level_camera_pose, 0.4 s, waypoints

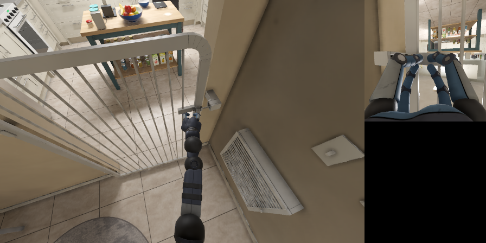R 46 615 411, 1 50 87, -70 -61 36, 19, tips 0 -18 146, 17 0 146, 0 17 146, -25 -8 149. Base. Head 0 58. Camera 994, 0 85 53, 100 0 0
R512654353501550587430439536019t500500500i500500500m500500500r500500500 B500500500 E500500

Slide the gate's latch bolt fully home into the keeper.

R514645331501550587430439536052t500482500i518500500m500518500r489508498
